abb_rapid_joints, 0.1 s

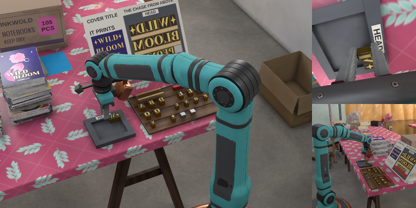R joints -29 -3 115 0 67 118, 538 262 59, 0 0 -100, 100 1 0, 25. Camera -857 647 1378, 69 -29 -66, -40 -92 -1
MoveAbsJ [-28.8,-2.5,115.5,-0.1,66.7,118.1], vmax, fine, tool0;
g_MoveTo 24.6;

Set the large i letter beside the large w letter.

MoveAbsJ [-28.7,-2.0,116.9,-0.1,64.7,118.1], vmax, fine, tool0;
g_MoveTo 19.8;
